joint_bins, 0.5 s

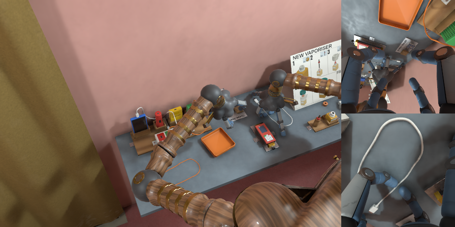R joints 66 59 -102 92 58 -81 -49, 640 -387 0, 0 0 -100, 15 99 0, 10, tips 0 -15 163, 142 0 161, 0 15 163, -146 0 158. L joints 28 59 -83 105 62 -73 -46, 652 -122 209, 15 -48 -86, 49 80 -36, 90, tips 0 55 178, 55 0 179, 0 -55 178, -55 0 179. Torso joints 507. Base. Camera -44 514 1425, 54 -27 -80, -51 -86 -6

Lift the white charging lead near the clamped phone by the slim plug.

128 128 128 128 128 128 128 0 128 134 128 128 128 128 128 122 128 128 128 128 128 128 128 128 128 128 128 118 128 128 128 128 128 128 128 128 128 128 128 128 128 128 128 128
